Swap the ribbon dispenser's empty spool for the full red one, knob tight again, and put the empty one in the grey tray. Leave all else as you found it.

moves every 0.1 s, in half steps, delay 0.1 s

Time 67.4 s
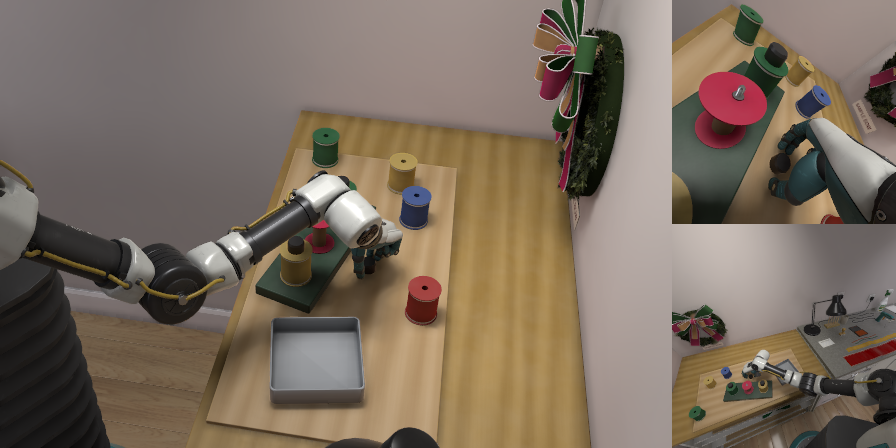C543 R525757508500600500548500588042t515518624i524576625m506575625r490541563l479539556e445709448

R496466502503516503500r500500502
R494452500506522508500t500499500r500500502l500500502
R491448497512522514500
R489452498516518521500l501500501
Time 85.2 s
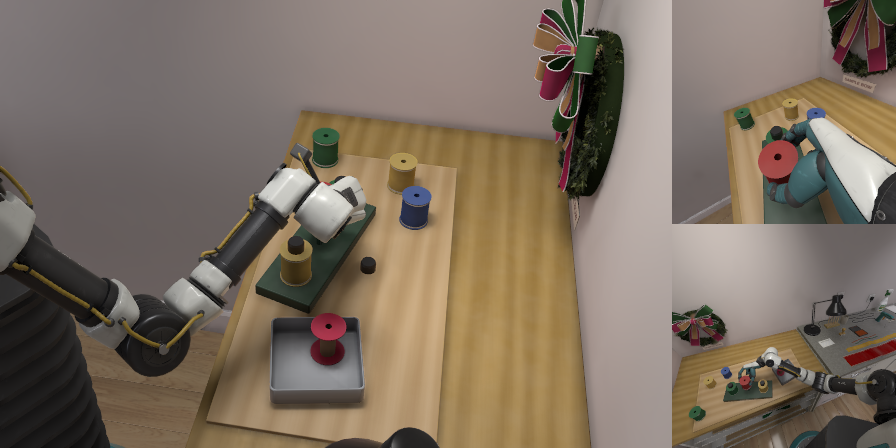C543 R503729519458572556580500560051t514512624i524578625m506579625r490542556l478542551e441716430

Rt503517498m500492499r500501500
R497502500
R497512500
R497528500
R497540500
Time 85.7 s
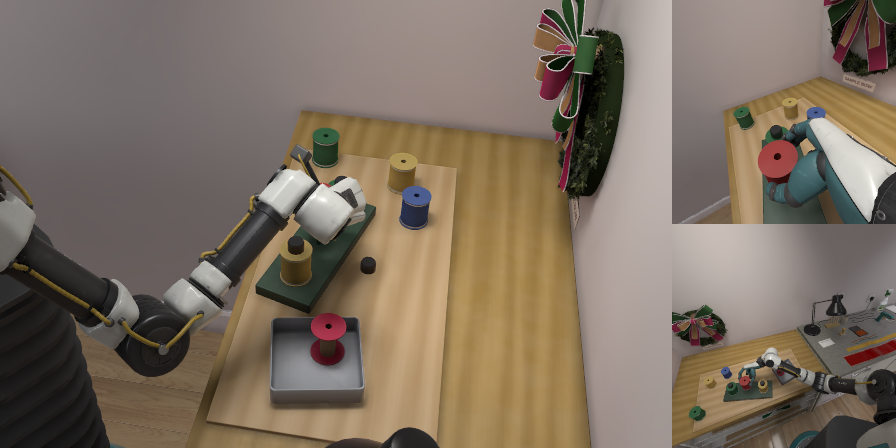C543 R503730519458572556580500560051t515512624i524578625m506579626r490543556l478542550e440717430

R497546500
R496548502
R496540502
R496530502
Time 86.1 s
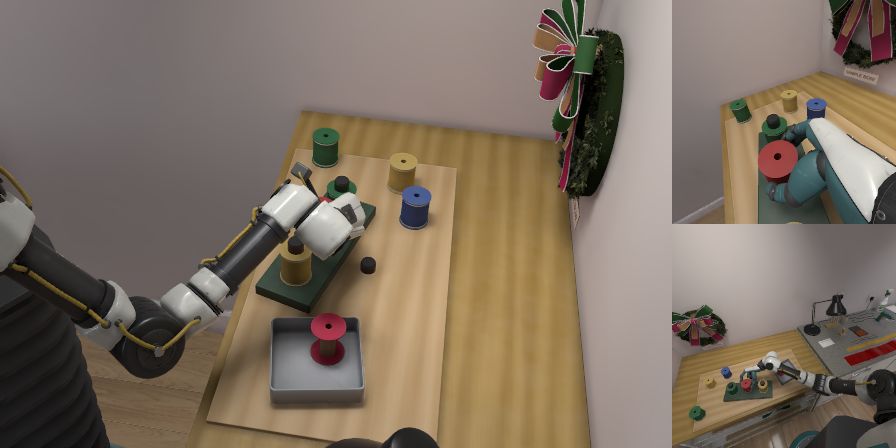C543 R503739519458572556580500560051t515512624i524578625m506579626r490543556l478542550e438718431

R497516500t500509499i499496499m500496499
R497506500t501500500i500500501m500499500
Rt500498500i500502500m500502500
Rt500496500i500504500m500504500
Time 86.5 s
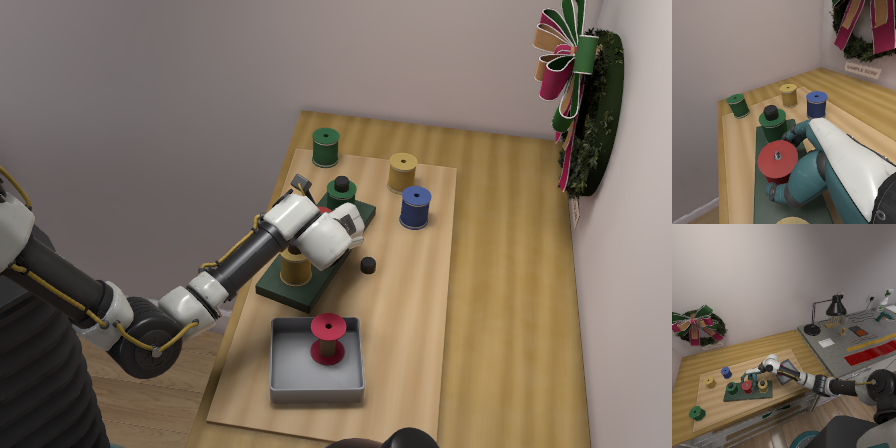C543 R503744518458572556580500560052t515511624i523578625m506579626r490543556l478542550e437719431

Rt500494500i500509500m500509500r500499502l500499501
Rt500495500i500507500m500507500r500500504l501498505
Rt500499500r500499504l500499504
Rr500497504l501498504
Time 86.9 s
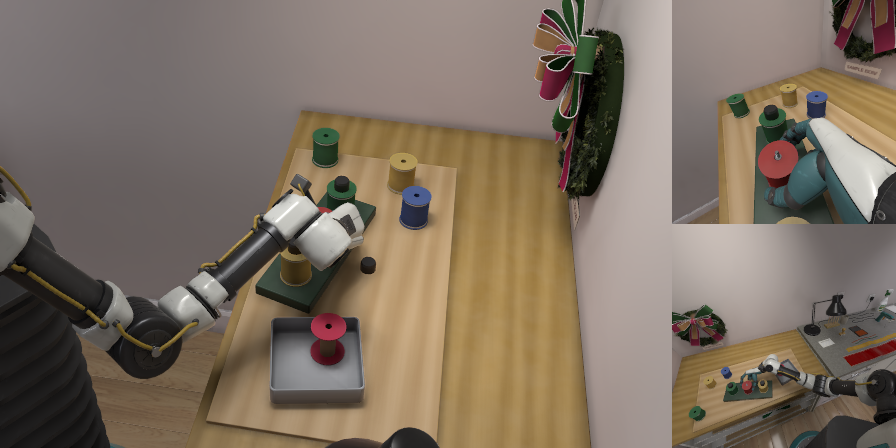C543 R503744519458572556580500560067t515505624i523586626m506587626r490543558l478541552e437719431

R501486496r500497504l500499504
R505474488r500499505l501499504
R513454477m500499500l500500503
R520444470499500499500t500506500i500495500m500494500
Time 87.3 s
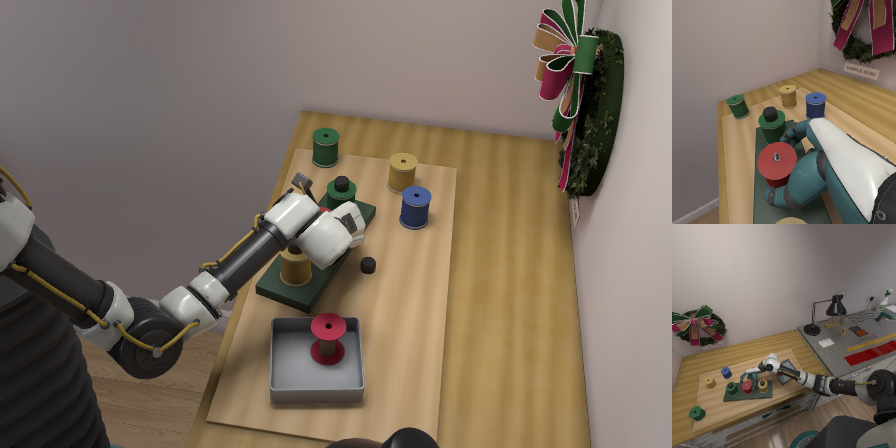C543 R503742518458572556580500560067t515506624i523587626m506588626r490540564l479539558e438718430

R532446472491494492500t500502500i501500500m500499500
R539462479483488486500t500507500i500497500m500497499r500500499l500500499
R542480487477484481500i500496500m500495500r500500501l501500500
R541494492475482477500m500495500r500500501
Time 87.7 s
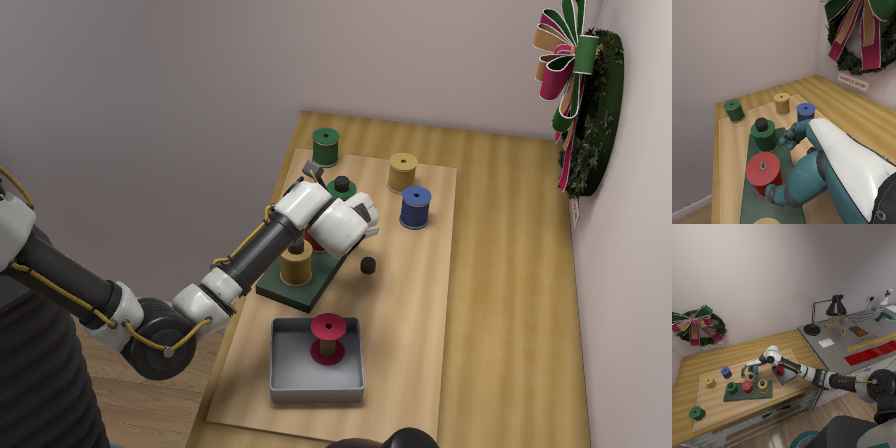C543 R510733512460576551578499563060t515510624i524585626m506585625r490540565l478539559e445713428

R534506496477480475500t500504500i500495500m500495500
R525514496475480474500t500504500i500495500m500496500
R520522496476480473500t500504500i500498500
R517526497478480471500t500510499i500495499m500494499r500500497l500500498
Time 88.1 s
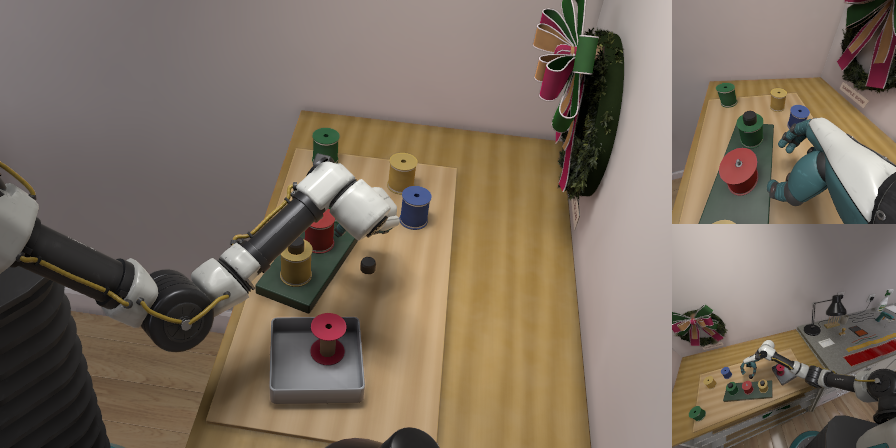C543 R517734510466587535570499571049t515515624i524579626m506579625r490540566l479539559e449708436

R514532500478480471500t500502500i500497500m500498500r500500499l499500500
R511534500478482471500t500498500i500499500m500501500r500500501l500500501
R510538501478482471500
R508538500481482471500t500497500i500501500
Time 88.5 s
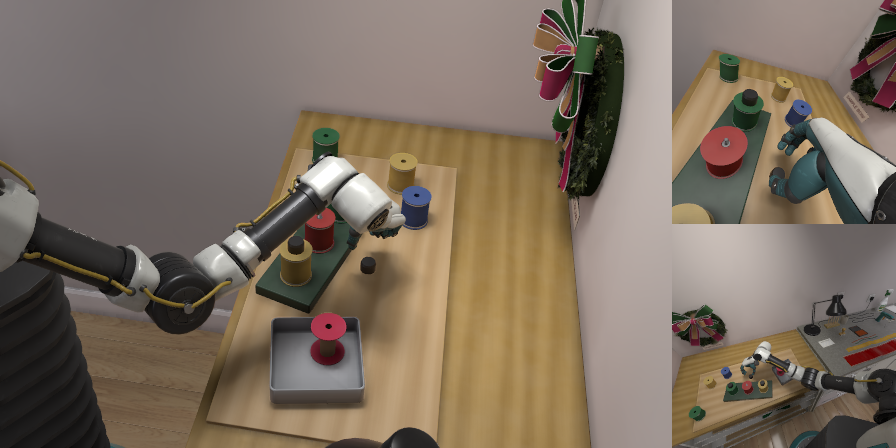C543 R522742509482597514558499582040t515520624i524575625m506575625r490540565l478539559e448708443

R506534500482484475500
R504526498487486479500
R501514499
hold
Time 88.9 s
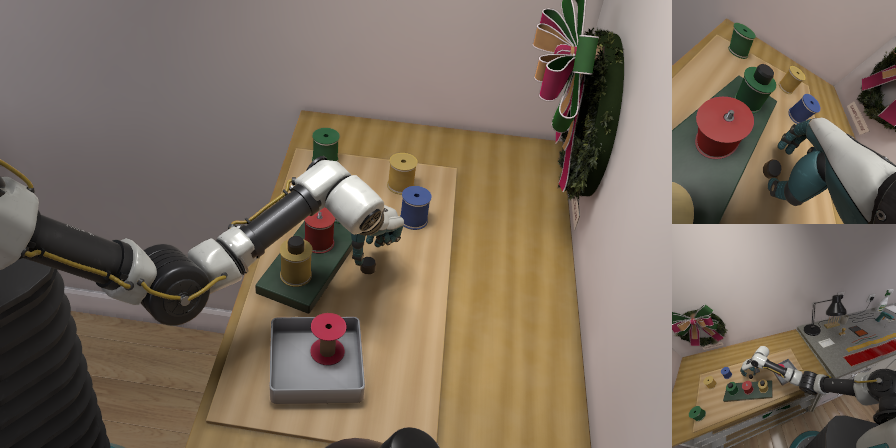C543 R524749509498600501548500588044t515517624i524576625m506577625r490540566l479539560e446708448

hold
hold
R497502500
R497510500t500506499i500497499m500497499r500500499l500500499
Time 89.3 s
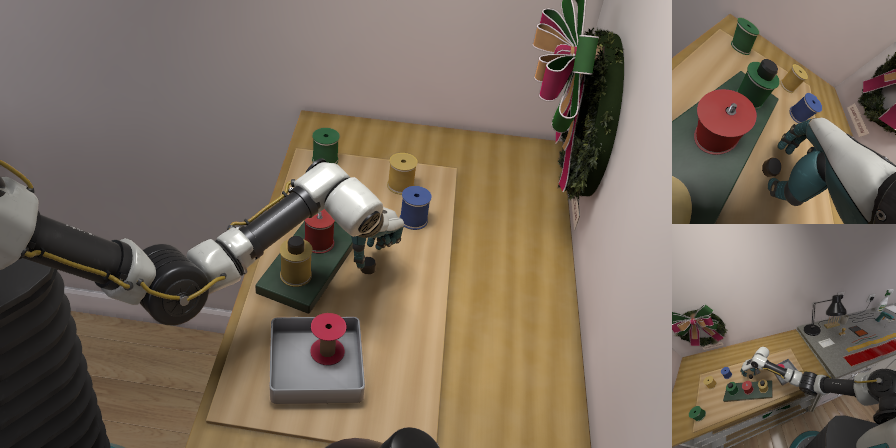C543 R525750508500600500547500588044t515517624i524576625m506577625r490540566l479539560e446709448

R497520500t500503500i500497500m500497500r499500500l500500499
R499524499t500508499i500496499m500496499r500500499
R499522499t500499500i500501500m500501500r500500501l500500501
R499516499t500506500i500498500m500498500r500500499l500500499
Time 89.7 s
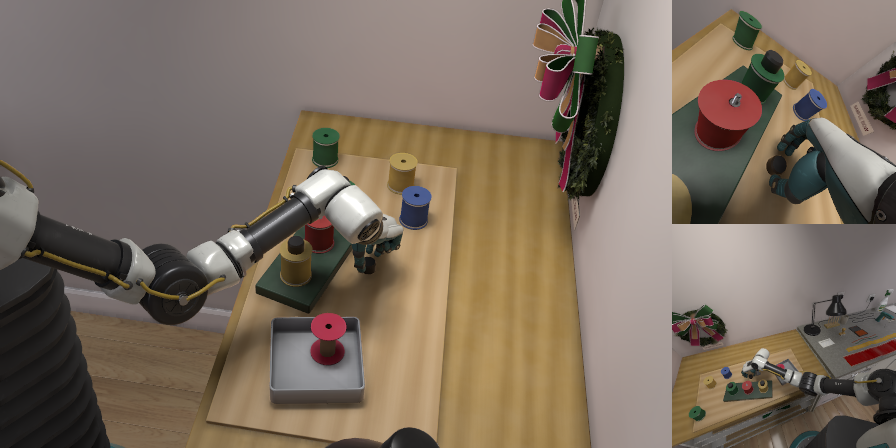C543 R525755508500600500547500588034t515523624i524572625m506573624r490540566l479539559e445709448

R497508500499500499500t500502501i500497501m500497501r500500501l500500501
Ri500491501m500491501
Rt500503500i500496500m500496500
Rt500504500i500495500m500495500
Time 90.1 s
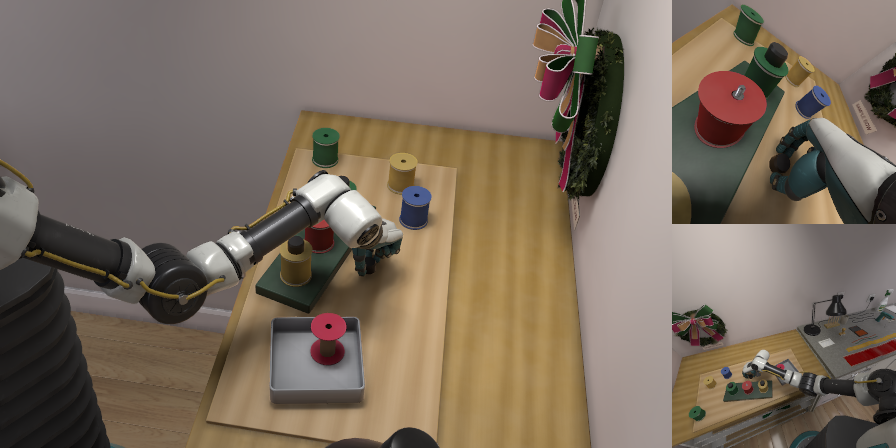C543 R525757508500600500547500588027t515525624i524567626m506568626r490540566l478539560e445709448

Rt500508499i500496499m500497499r500500499l501500499
Rt501515496i499492498m500492497r500500497l501500497
Rt502522492i498489496m499489495
Rt502520493m499490496r500500497l501500497
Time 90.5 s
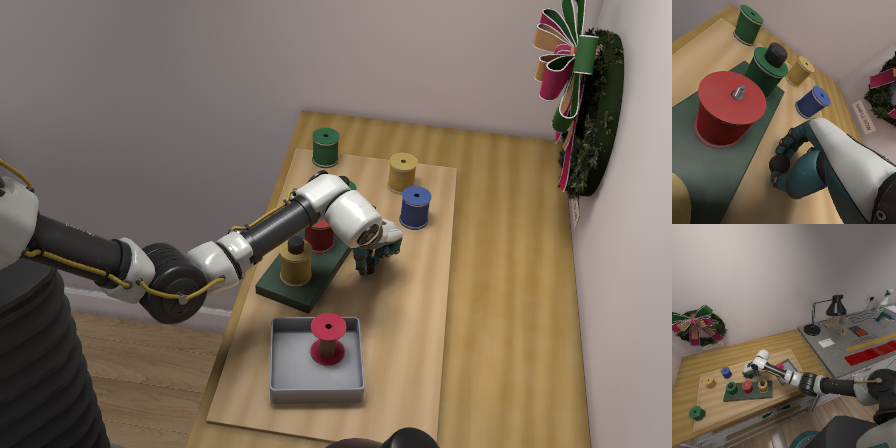C543 R525757508500600500547500588022t515528624i524565625m506566625r490540565l479539558e445709448

Rt502521493i498488496m500489496r500500497l501500497
R497488500500504500500r500500497
R497476500500512500500m500489496r500500497l500500498
R492454503500516500500t502522493r500500497l500500498
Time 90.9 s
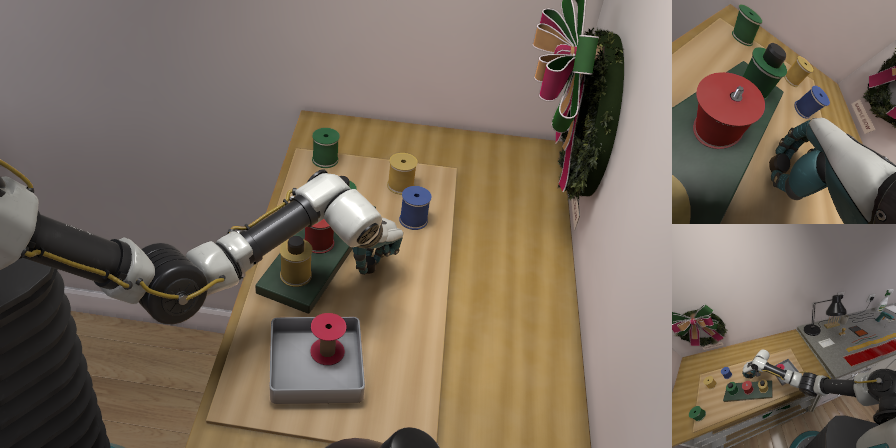C543 R525757508500600500548500588022t515529624i524565625m506566625r490540561l479539555e445709448

R483428506500516500500
R475406509500510500500r500501497l500501498
R469396512500506500500
R455398519
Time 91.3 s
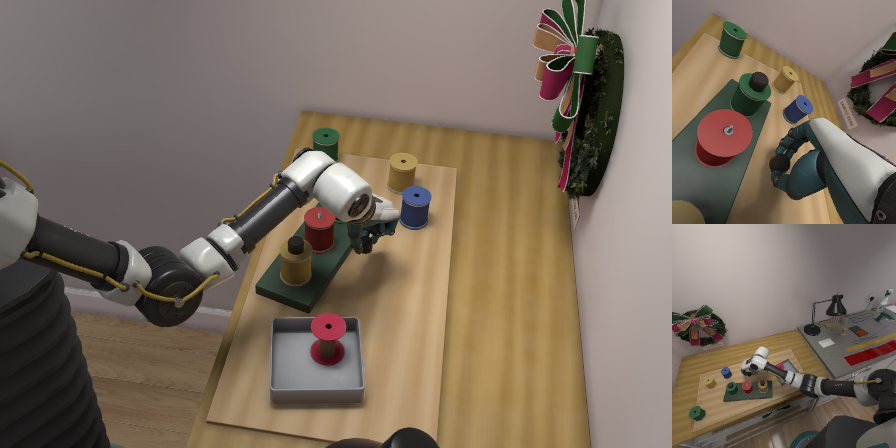C543 R522742509500600500556500583021t515529624i524565625m506566625r490540558l479540552e443711448

R439410528500500500500t502521493r499501499l500501499
R425436534
R415466538
R425494531r500502499l500501499
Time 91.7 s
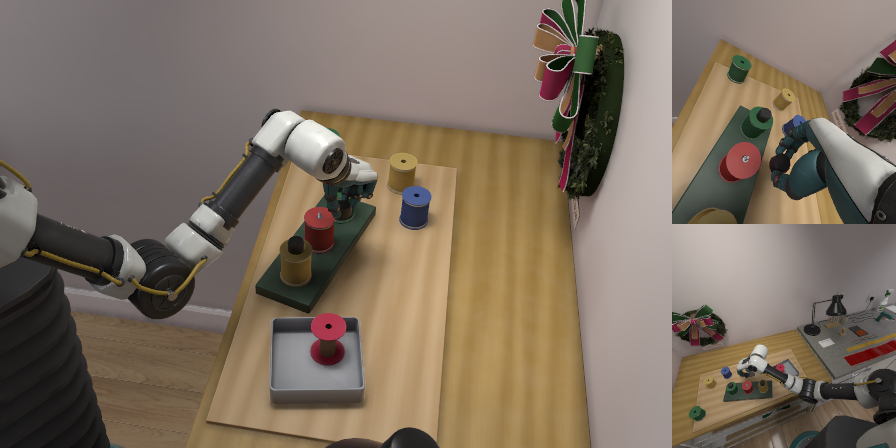C543 R510727515501600500557500582021t515529624i524565625m506566625r490541557l478541551e439712453

R448512520
R478514509
hold
hold
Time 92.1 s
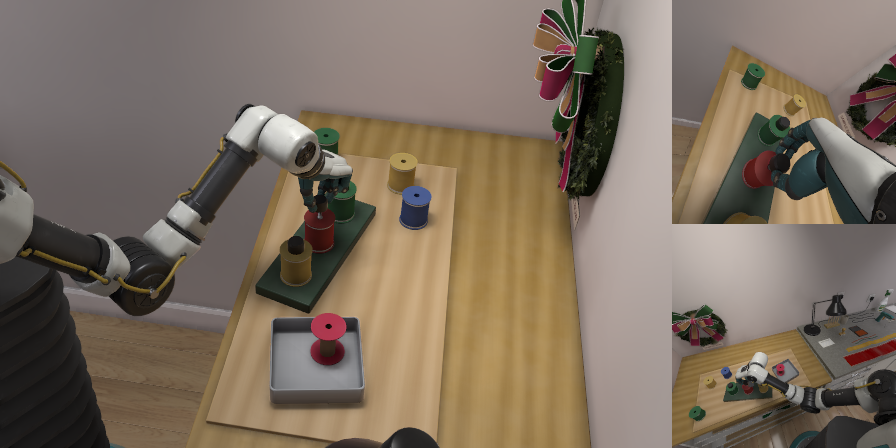C543 R501729519500600500557500582021t515529624i524565625m506566625r490543556l478542550e431715457

hold
hold
R494500500
R496504502
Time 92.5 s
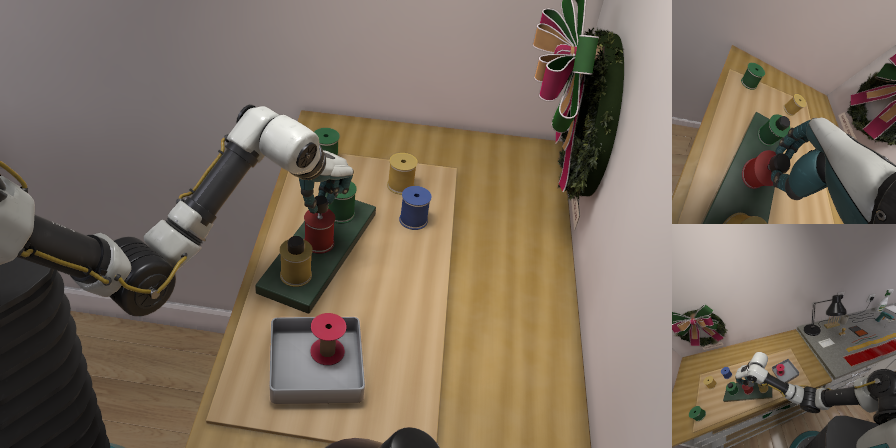C543 R502729519500600500557500582021t515529624i524565625m506566625r490543556l478542550e431715457

R497508500
R497508500
R497508500
R497510500
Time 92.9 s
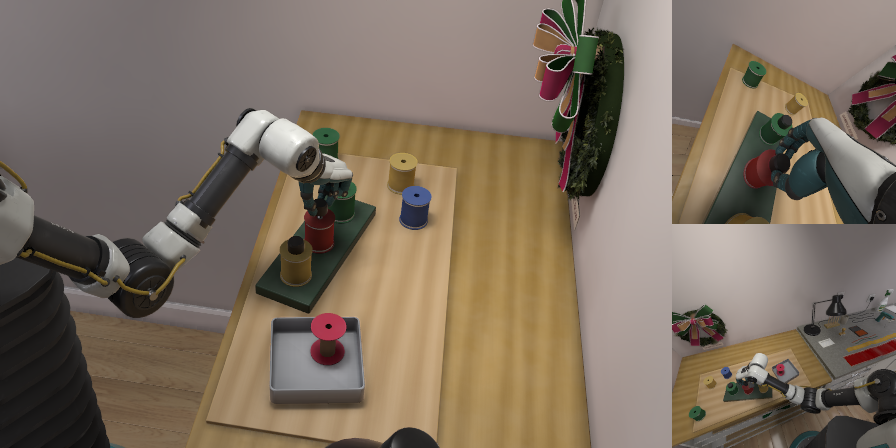C543 R501731519500600500557500582021t515529624i524565625m506566625r490543556l478542550e430716457

R497512500
R496512499
R497506500
hold
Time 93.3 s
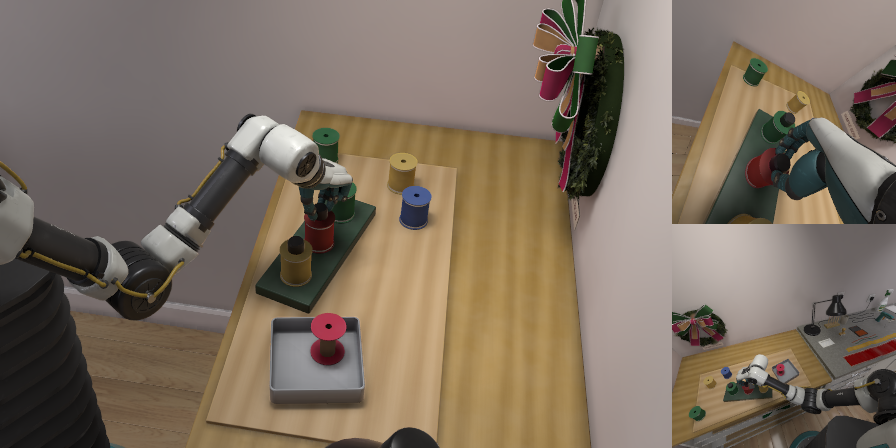C543 R502734519500600500557500582021t515529624i524565625m506566625r490543556l478542550e430716456

hold
R494498500500526500500
R494498500500554500500
R496500502500586500500
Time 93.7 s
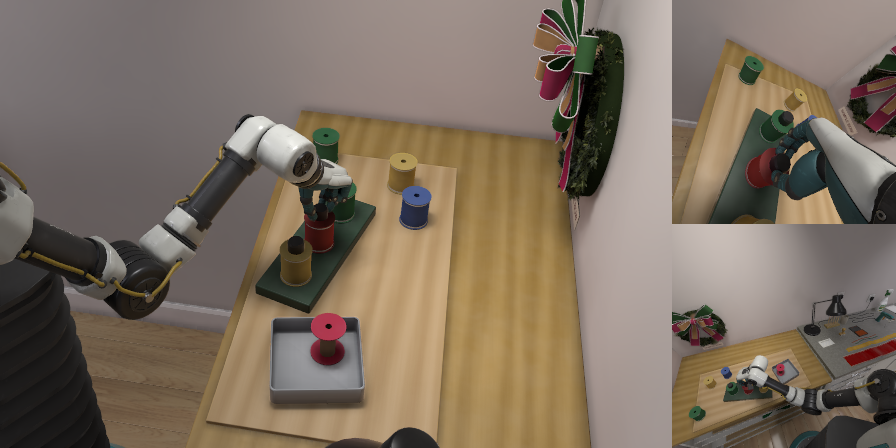C543 R502734519500600500565500576021t514529624i524564625m506566625r490543556l478542550e429717457

R496500502500606500500
R496498502500620500500
R496500502499622501500
R496500502497622500500
